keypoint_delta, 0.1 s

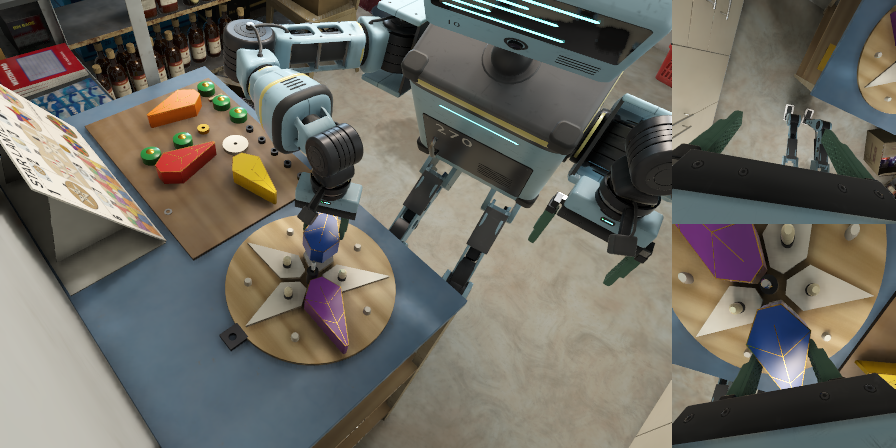R 44 712 537, 0 100 0, -98 0 21, 58. L 412 546 388, 0 100 0, -80 0 60, 110. Base. Camera 784, 7 79 61, 100 -9 0

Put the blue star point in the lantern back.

R500517498489500503508500498 L500500500 B500500500
